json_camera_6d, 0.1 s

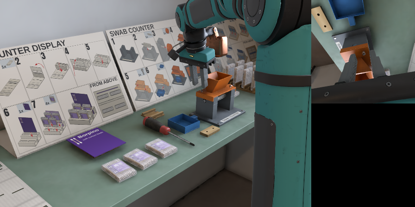R 144 -69 1137, 17 83 53, -71 -27 66, 28. Camera 500, 0 -92 -39
{"arm": {"position": [0.144, -0.069, 1.137], "rotation": [-0.689, 0.481, -0.542, -0.705, -0.271, 0.655], "gripper": 0.028}}

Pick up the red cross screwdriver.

{"arm": {"position": [0.107, -0.067, 1.119], "rotation": [-0.864, 0.383, -0.326, -0.451, -0.305, 0.839], "gripper": 0.054}}
